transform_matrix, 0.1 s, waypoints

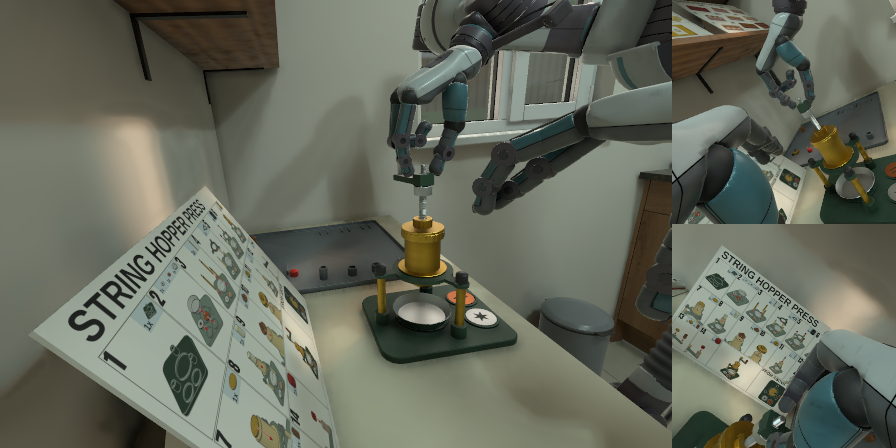R 596 -32 283, 7 -4 -100, 98 17 6, 13, tips 22 35 153, 23 81 155, 9 54 92. L 536 192 235, 26 -36 -90, -51 73 -45, 119, tips 21 14 152, 30 -130 154, 6 -130 154. Base. Camera 742 435 344, -1 -95 -30, -100 4 -7
right matrix: -0.169 0.983 0.073 0.596 0.984 0.173 -0.043 -0.032 -0.055 0.065 -0.996 0.283; gripper: 0.013; thumb: 0.022 0.035 0.153; index: 0.023 0.081 0.155; middle: 0.009 0.054 0.092
left matrix: -0.818 -0.513 0.258 0.536 -0.575 0.733 -0.363 0.192 -0.003 -0.446 -0.895 0.235; gripper: 0.119; thumb: 0.021 0.014 0.152; index: 0.030 -0.130 0.154; middle: 0.006 -0.130 0.154
base: 0.000 0.000 0.000

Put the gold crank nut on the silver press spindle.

right matrix: -0.164 0.984 0.069 0.596 0.985 0.168 -0.043 -0.033 -0.054 0.060 -0.997 0.321; thumb: 0.021 0.035 0.153; middle: 0.008 0.055 0.093
left matrix: -0.818 -0.516 0.252 0.536 -0.575 0.737 -0.356 0.192 -0.002 -0.437 -0.900 0.234; thumb: 0.021 0.013 0.152
